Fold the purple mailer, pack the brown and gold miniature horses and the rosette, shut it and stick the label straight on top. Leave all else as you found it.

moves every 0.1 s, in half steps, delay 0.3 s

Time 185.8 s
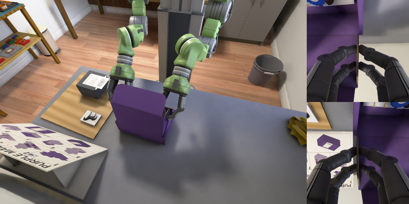C554 R461623339476563426595500469000t519494646i518506646m482506646r482494646e478609458 L508623322470562428593500462000t519506646i518493645m482494646r482506646e562622424

R507542529452492521500 L515540527450506516500
R503536522462488520500 L514534519459512509500
R501530516474486519500 L512528513468516504500
R499520509485490511500 L508518506482510502500
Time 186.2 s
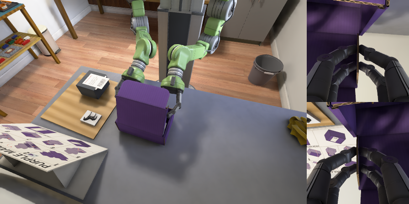C554 R464628344461535415590497457000t519494646i518506646m482507646r482494646e478616472 L508628327475535410597503474000t519506646i518493645m482494646r482506646e572627440

L503508503494504500500
hold
hold
Lt500482490i500525485m500529482r500474484
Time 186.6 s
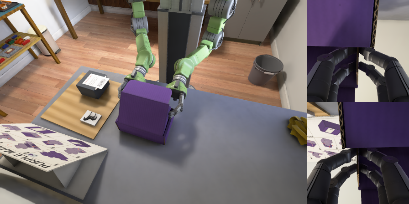C554 R465632347465513407594500465000t519494645i518506646m482506646r482494646e477621481 L510633330466512407594500466000t519506646i518493645m482494646r482506646e579627449

Lt500494497i500509496m500511495r500490496
Lt500501500i500499500m500499500r500501500
Lt500501500
Lt500501500i500498500m500499500r500501500
Lt500501500i500498500m500498500r500501500
Lt500505500i500495500m500493500r500506500
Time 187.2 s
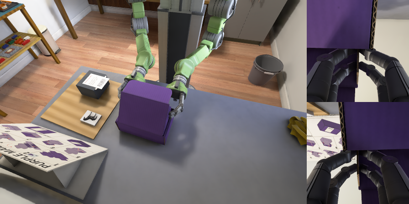C554 R465633347466512407594500465000t519494645i518506646m482506646r482494646e477621481 L511633330466512407594500465000t519508646i518492646m482493647r482508647e579627449

Lt500506499r500507499
Lt500506500i500496501
Lt500502500r500502500
Rr500534478 L502498508t500503501i500495501m500497500r500503501
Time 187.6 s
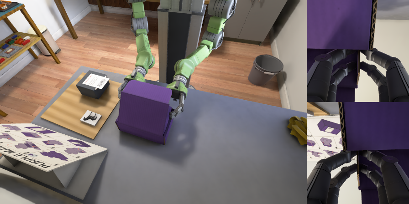C554 R465633347466512407594500465000t519494646i518506646m482506646r482494646e477621481 L511633330466512407594500465006t519511647i518490646m482490647r482511647e579627449

L515494539t500507500i500490500m500491500r500508500
L528490577t500513500i500486500m500486500r500513500
L536486595t500516500i500483500m500483500r500516500
L538480593503498501500t500517500i500482500m500483500r500518500
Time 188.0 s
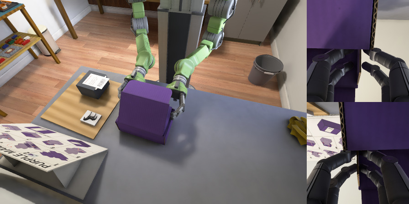C554 R465633347466512407594500465000t519494646i518506646m482507646r482494646e477621481 L511633331466512407594500465015t519516647i518485647m482484647r482516647e580627450

L534462567521494508500
L530444541540490515500r500507500
L515430522555486522500
L502422514565480528500i500499500
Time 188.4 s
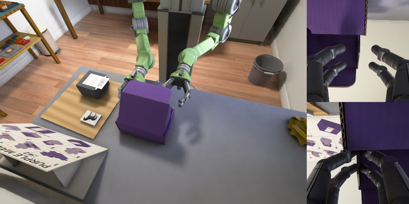C554 R465633347466512407594500465000t519494646i518506646m482506646r482494646e477621481 L517630348466514407594501466051t519534647i518467647m482467647r482533647e593623461

L488420508569474533500
L477420501568468535500
L463426491565460534500
L452432480562456531500
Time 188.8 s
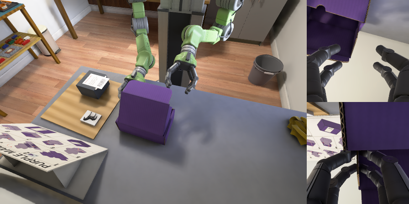C554 R465633347466512407594500465000t519494646i518506646m482506646r482494646e477621481 L522618354471542414595525481064t519540647i518460647m482461647r482540647e591622458

L438444469556452526500
L429458462553450521500
L424472459550450518500
L424484457547448517500
